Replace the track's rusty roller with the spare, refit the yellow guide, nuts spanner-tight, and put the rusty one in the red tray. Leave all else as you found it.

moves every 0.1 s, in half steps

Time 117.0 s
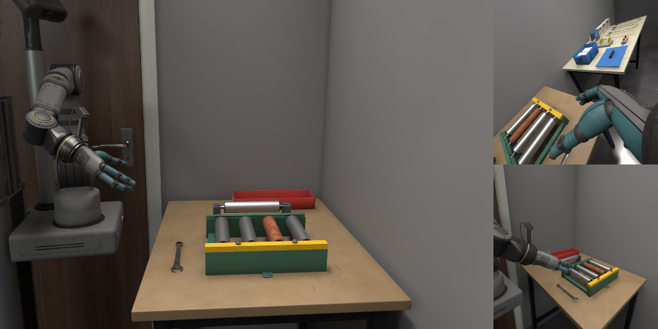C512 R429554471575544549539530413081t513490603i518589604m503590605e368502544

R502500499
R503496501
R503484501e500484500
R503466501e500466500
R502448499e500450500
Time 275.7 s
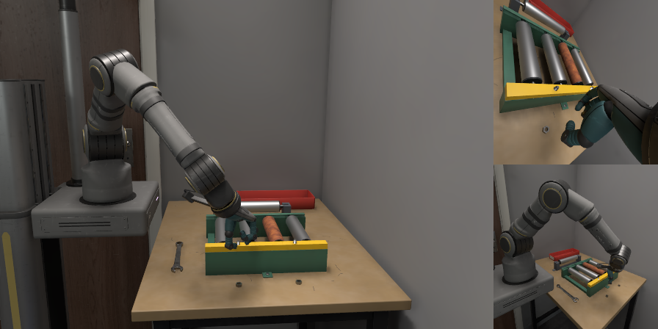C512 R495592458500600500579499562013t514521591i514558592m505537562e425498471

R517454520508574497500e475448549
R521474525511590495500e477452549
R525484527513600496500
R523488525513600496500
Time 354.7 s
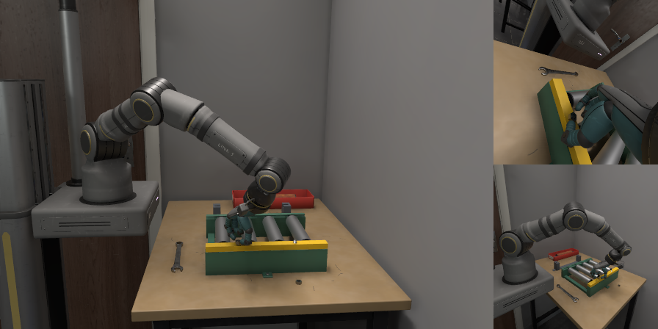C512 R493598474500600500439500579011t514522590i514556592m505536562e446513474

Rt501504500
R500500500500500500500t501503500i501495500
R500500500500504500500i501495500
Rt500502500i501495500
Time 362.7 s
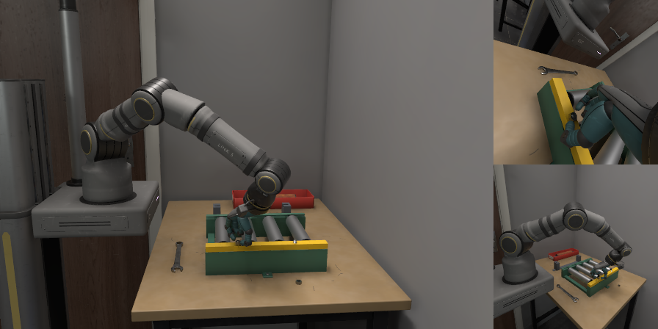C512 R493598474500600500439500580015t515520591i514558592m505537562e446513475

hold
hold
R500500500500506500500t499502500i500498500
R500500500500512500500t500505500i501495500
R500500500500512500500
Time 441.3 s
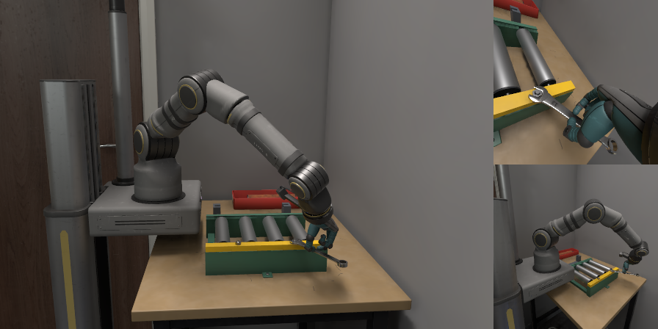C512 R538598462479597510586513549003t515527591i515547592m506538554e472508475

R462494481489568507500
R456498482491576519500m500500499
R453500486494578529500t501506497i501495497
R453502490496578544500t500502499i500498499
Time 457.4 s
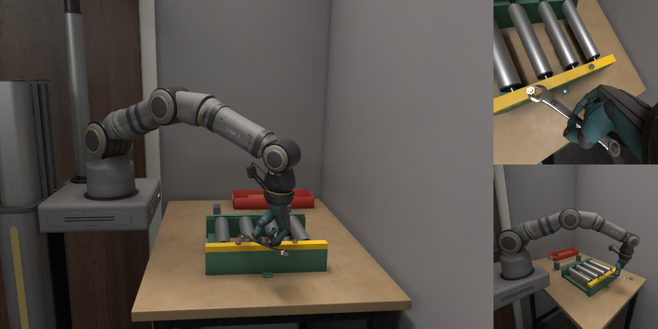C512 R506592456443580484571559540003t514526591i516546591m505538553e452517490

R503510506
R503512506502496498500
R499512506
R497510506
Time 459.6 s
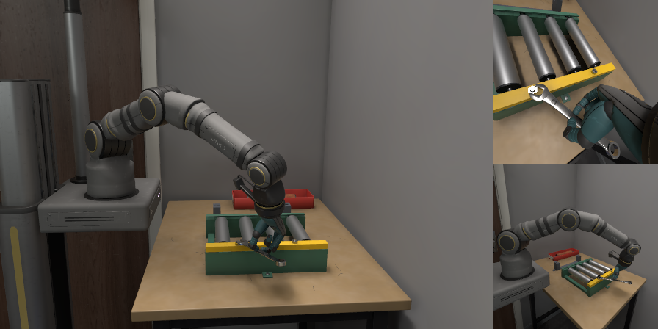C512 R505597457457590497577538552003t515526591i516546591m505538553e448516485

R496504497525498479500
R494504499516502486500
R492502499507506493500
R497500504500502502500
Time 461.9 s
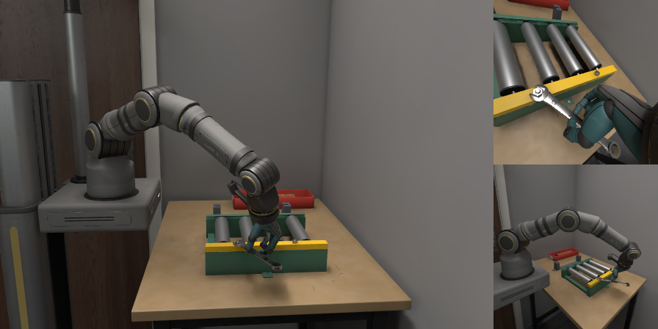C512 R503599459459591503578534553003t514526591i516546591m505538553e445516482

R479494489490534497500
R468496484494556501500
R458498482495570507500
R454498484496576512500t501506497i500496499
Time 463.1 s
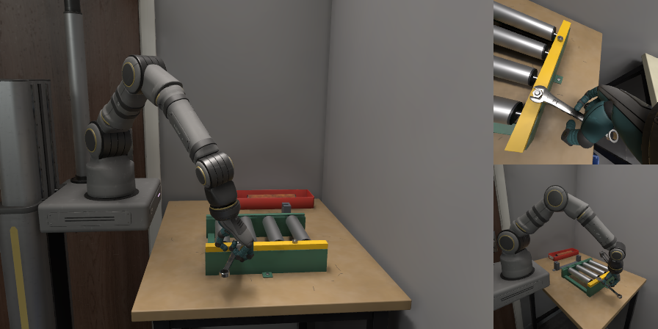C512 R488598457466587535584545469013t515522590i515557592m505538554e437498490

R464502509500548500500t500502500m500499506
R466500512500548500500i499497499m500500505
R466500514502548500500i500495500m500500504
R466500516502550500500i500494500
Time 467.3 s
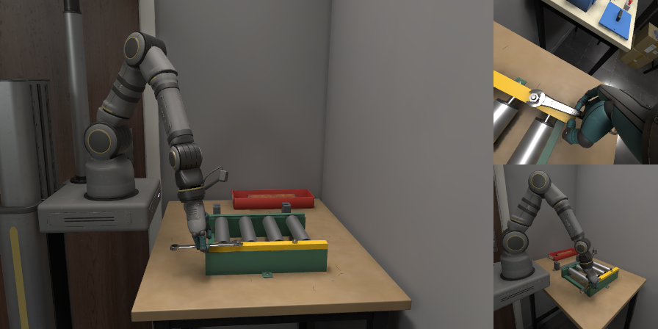C512 R475598472525587542493545411009t515524590i515556592m505536562e432484515

R501504492498442502500i501486494
R504502488496440501500
R505500491488452500500i501490495
R507502493478466499500i501493497
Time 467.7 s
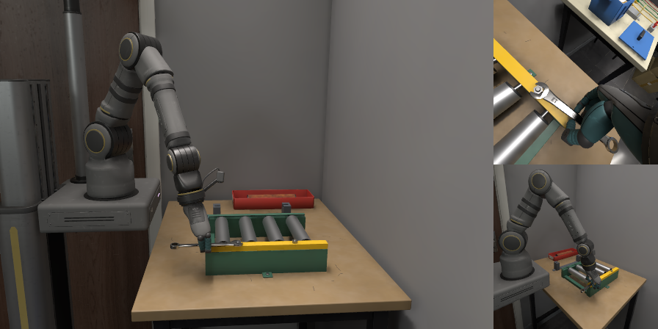C512 R475599470511588546520543412007t515523590i515549590m505536562e431485509

R506502497468480500500i500496497
R506504501460492501500i499499498
R506504503462500501500i498501499
R503502504467502502500i498503500
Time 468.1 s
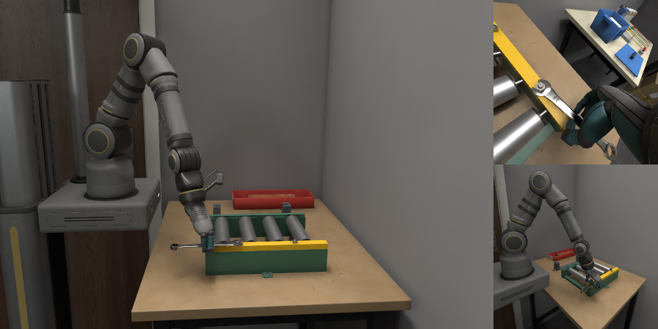C512 R475600470508595530526527407007t515522590i516548588m505536562e433485515

R504500503478502501500i497503501
Ri497504501
Ri497504502
Ri499505502
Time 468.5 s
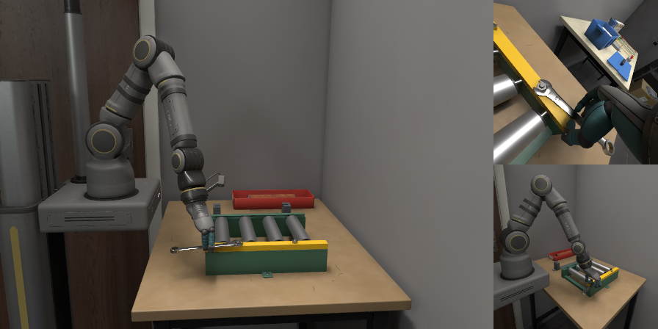C512 R476600470508598520525518405010t515522590i515553590m505536562e436486522

hold
hold
hold
hold
R503500496
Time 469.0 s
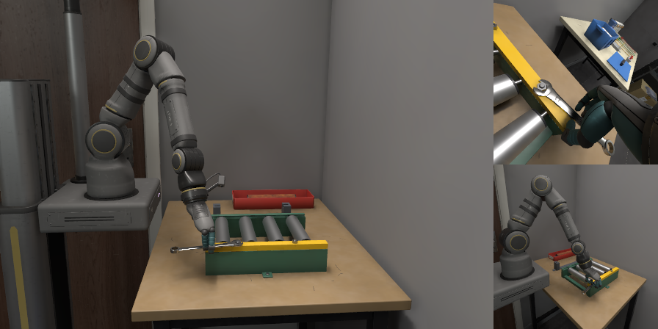C512 R476600470508598520525518405011t515522590i514556591m505536562e437486522

hold
hold
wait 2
R500500500500502500500
hold
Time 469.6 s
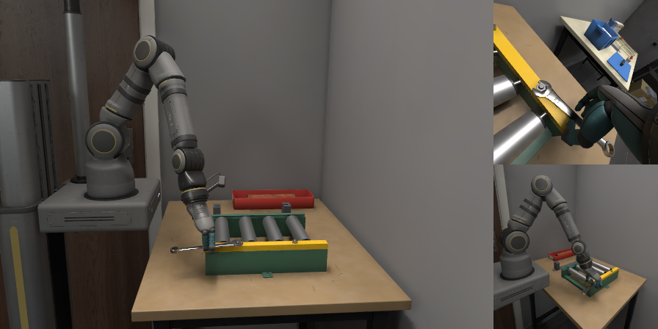C512 R476600469508598520525518405011t515522590i514556591m505536562e437486522

R498500500500504500500
R498500498500504502500
hold
hold
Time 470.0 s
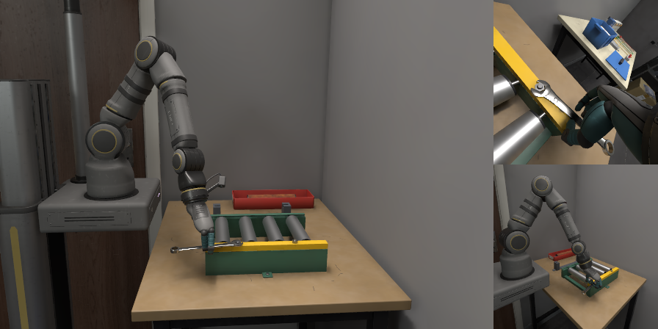C512 R476600469507598520523518404011t515522590i514556591m505536562e437487523

R502500500500502500500
Rt500502500i500497500
Rt500505500i501495500
hold
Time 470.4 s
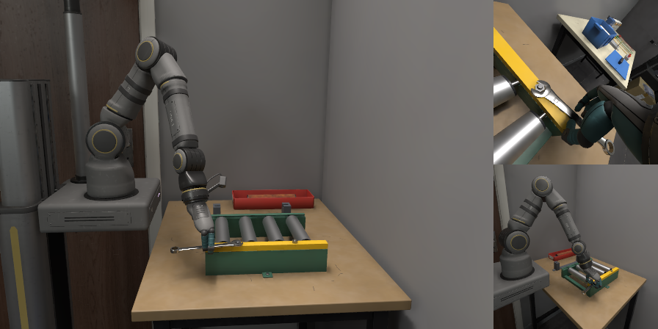C512 R476600469508598520523518404009t515524590i515554592m505536562e438487523

Ri501495500
Ri500495500
Ri500495500
Rt500498500i500499500
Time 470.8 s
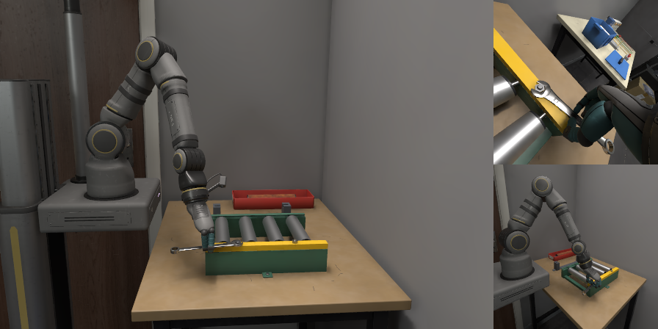C512 R476600469508598520523518404004t515527590i515550592m505536562e438487523

Rt500500499i500498498m500500499
Rt500503498i501496497m500500497
hold
Rt501505498i501495498m500500497
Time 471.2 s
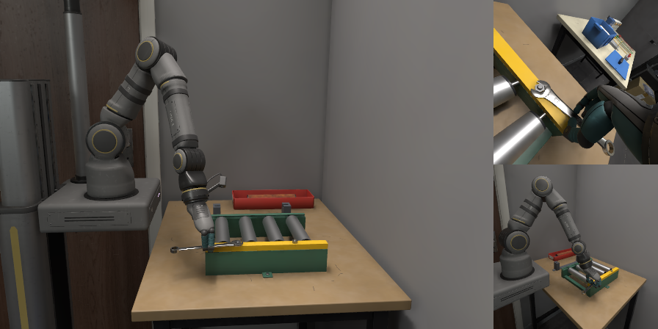C512 R476600469508598520523518404003t515527589i515548591m505536561e438487523

Rt501504499m500500497
Rt501505499
Rm500500497
hold
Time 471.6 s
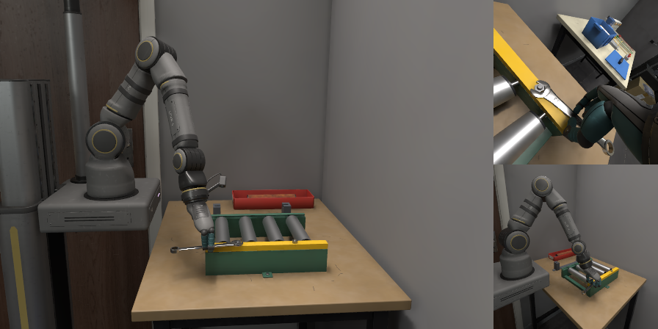C512 R476600469508598520523518404003t515527590i516548591m505536557e438487523

hold
R500500500m500500498
R498498498
R496496497
R493494495t500504498m500501499
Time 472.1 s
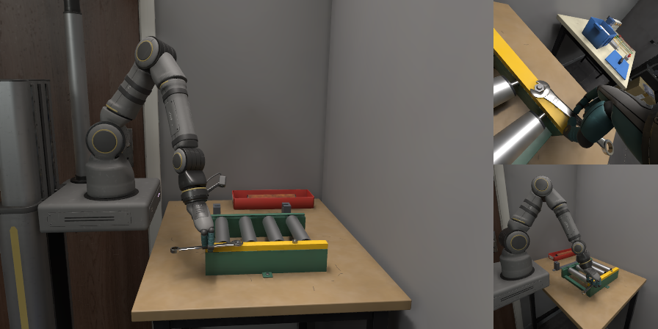C512 R476600469508598520523518404002t515527590i516548591m505536554e437487523

R489492492i501496499m500501499
R485492492m500501499
R485488492m500501499
R487482492
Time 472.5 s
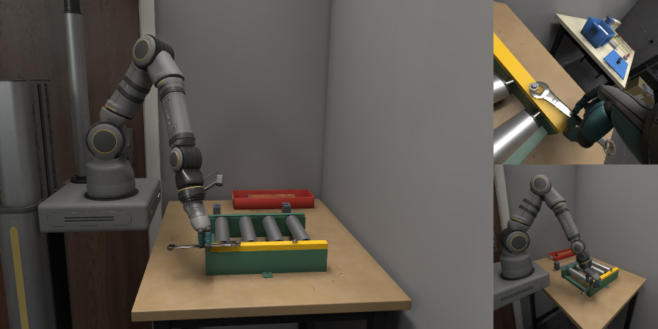C512 R474598468508598520522518404003t515527590i516548592m505538553e436486522

R491476495
R495472495
R498474498
R500480500
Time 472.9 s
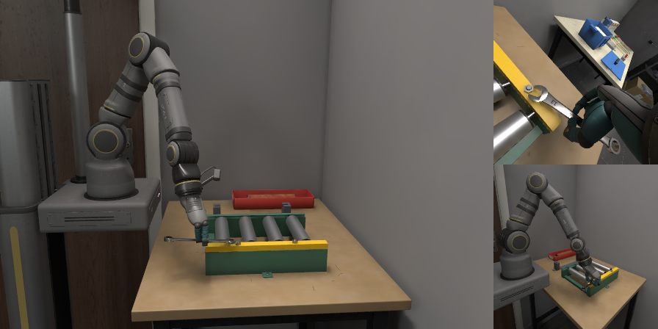C512 R472595467508598520523518404003t515527590i516548592m505538553e433484524

R500486500
hold
hold
hold
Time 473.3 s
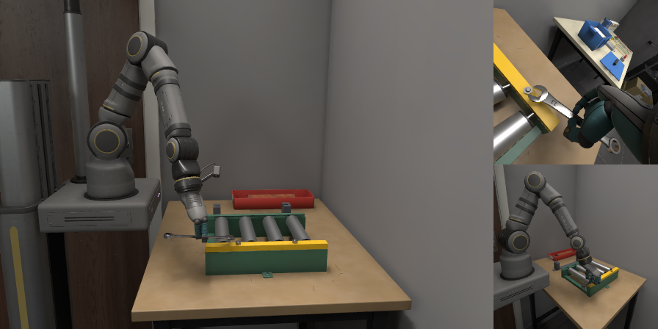C512 R472593467508598520523518404003t515527590i516547592m505538553e431483525

hold
R498500502500506500500
R495498507502514498500
R488496517504530499500
R481492524504546497500
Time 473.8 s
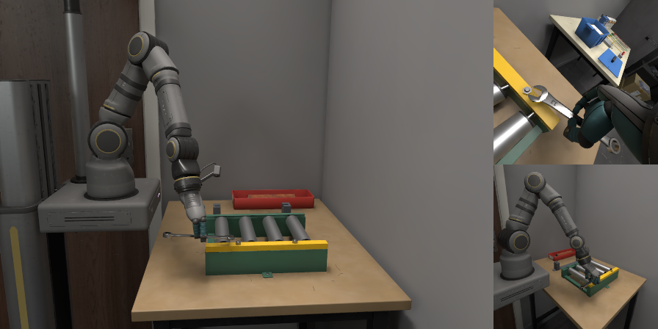C512 R471593468510597520516518403003t515527590i516547592m505538553e432484527

R476490529506558497500
R473486533507564495500
R473486535507566495500
R473486535505568495500
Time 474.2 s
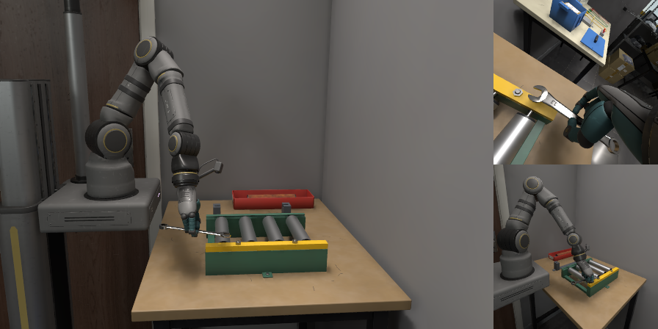C512 R467591473518596519485522404003t515527590i516547592m505538553e433486539

R473490537504568497500
R473492537504568497500
R473494537502568498500
R473496537502568500500
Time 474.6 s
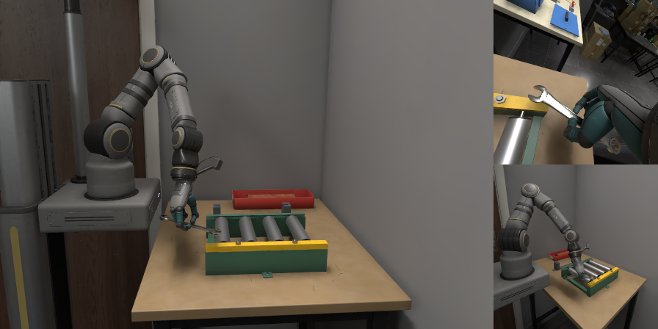C512 R463590479527595513451525417003t514527590i516547592m505538553e433492552

R473496537500568502500
R473498539499568504500
R473500537497568506500
R473502537497568508500
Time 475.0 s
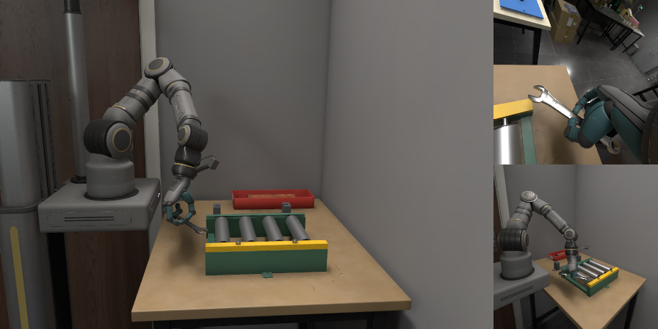C512 R459589485529596502423524441003t514527590i516547592m505538553e434499563

R475504537497568508500
R477506537495568507500t502505498i500497499
R477518535495562507500
R482534530493554507500
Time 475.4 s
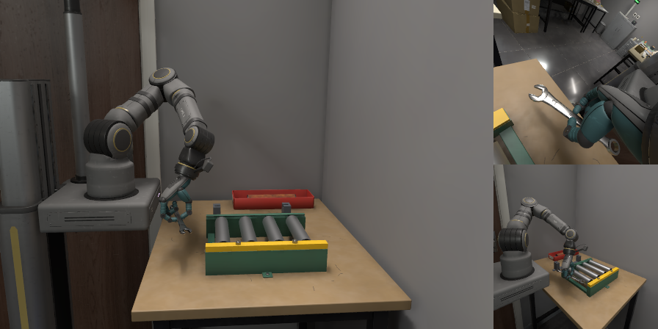C512 R455590490523597489406519472003t515527590i516548592m505538553e436506568

R487564520489538507500
R494588511487524506500
R497602506487510504500
R500600502
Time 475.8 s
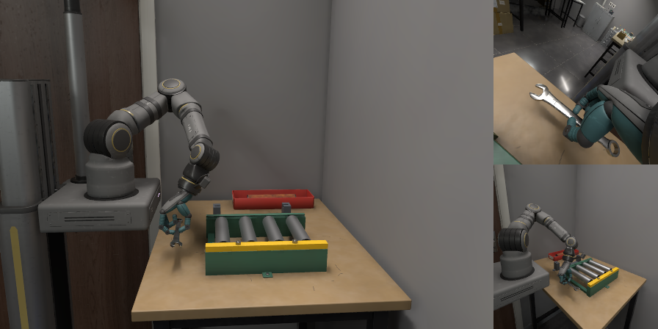C512 R453600493517596480402515488003t515527590i516548592m505538553e441515570

R498584500496502501500
R500566500
R498546500
R500532500
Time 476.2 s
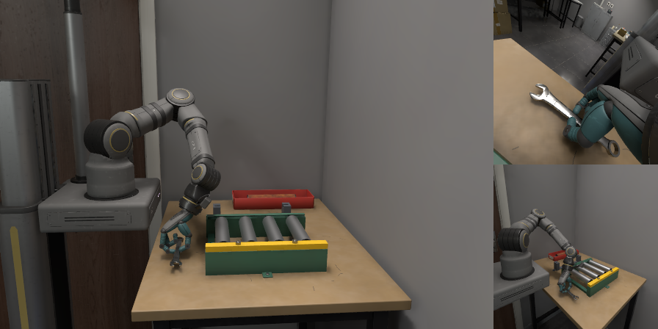C512 R453615493516596477402514488003t515527590i516548592m505538553e446522568

R500520500
R500512498t501503498i500498499
Rt500501500i500499500
Rt500499500i500501500
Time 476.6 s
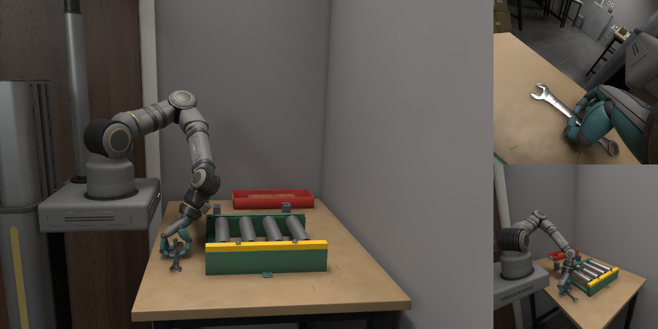C512 R453617493516596477402514488004t515527590i516548592m505538553e447523568

Rt500499500i500501500
Rt500498500i500502500
Rt500497500i500503500
Rt499494501i499507500m500500501
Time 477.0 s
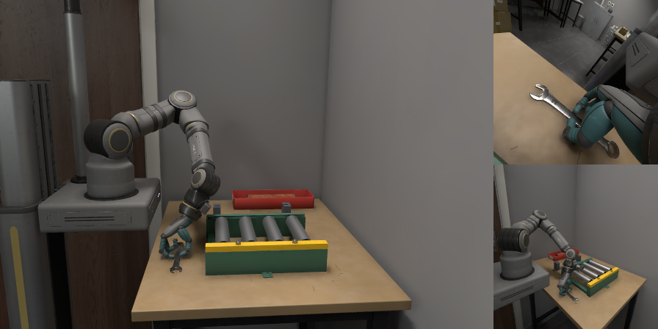C512 R453617493516596477402514488006t515525590i516549592m505538553e447523568

Rt499495500i499508500m500499505
Rt499498500i499507500m500500505
Ri499505500m500500505
Ri499504500m500500505
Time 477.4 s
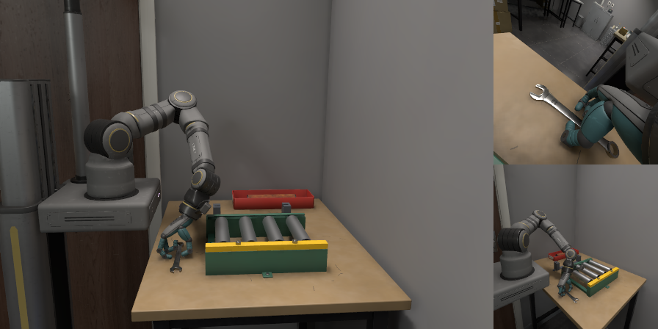C512 R453617493516596477402514488014t514521591i515557592m505538558e447523568

hold
Rm500499503
hold
Ri499501500
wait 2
R500494500
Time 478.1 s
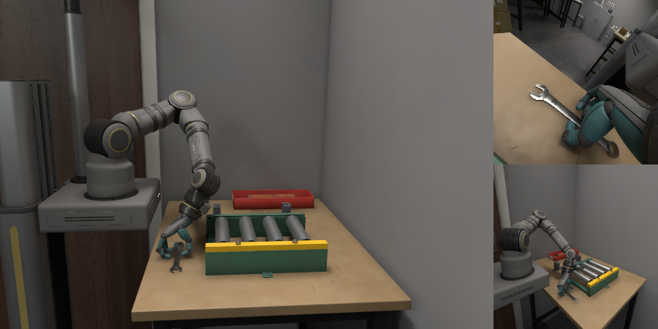C512 R453617493516596477402514488014t514521591i514559591m505537562e447523568

R500486500i500500501
R500472500
R500458498t500496500i500502500
R501446496502498500500t499491500i499508499
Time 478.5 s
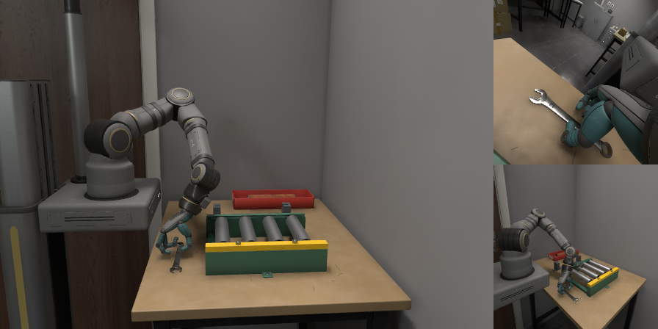C512 R453613493516596477402514488016t514519591i514560592m505537562e446521568

R503436492502494498500t499486503i499513503e475470507
R507422481505486495500t499485509i499517510
R508412469507476493500t499485512i499518513
R510404457510466489500t500483510i500514509
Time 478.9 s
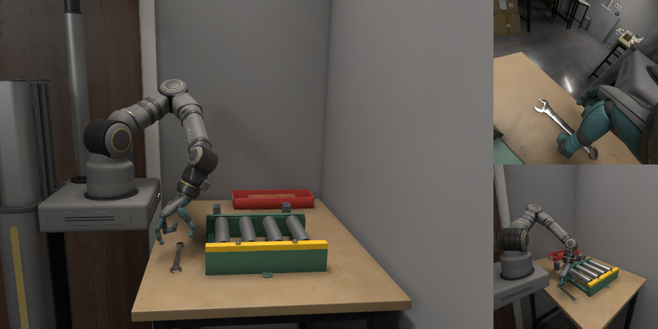C512 R454600490521596482403517480046t513501601i512583604m505537562e442514569

R511400451512462489500t501487505i501507503
R509402451512462489500t500492501i501504500
R508410453512464489500t499496499
R507428463507470491500
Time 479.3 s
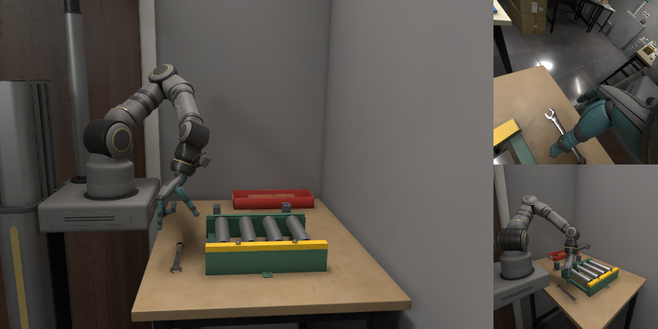C512 R455585483529595493411525463059t513490604i513588604m505537562e436503565

R506448473505478493500
R504470484
hold
hold
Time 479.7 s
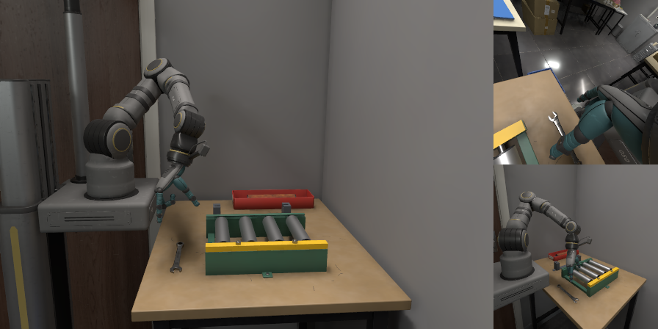C512 R456580481532595497414528457061t512489603i513589604m505537562e434499562

hold
hold
hold
hold
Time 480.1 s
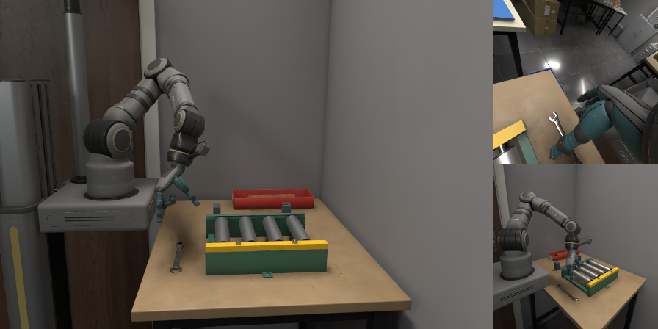C512 R456580481532595497414528457061t512489603i513589604m505537562e434499562

hold
hold
hold
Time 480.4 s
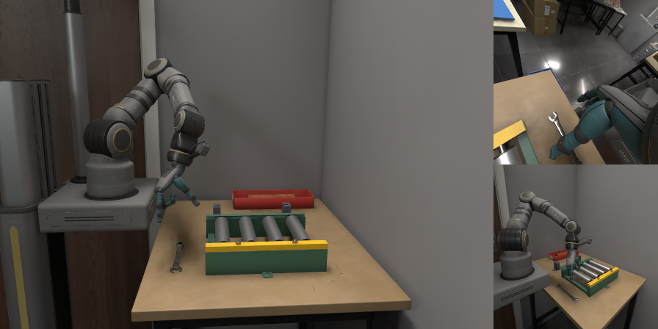C512 R456580481532595497414528457061t512489603i513589604m505537562e434499562

hold
hold
hold
hold
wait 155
done
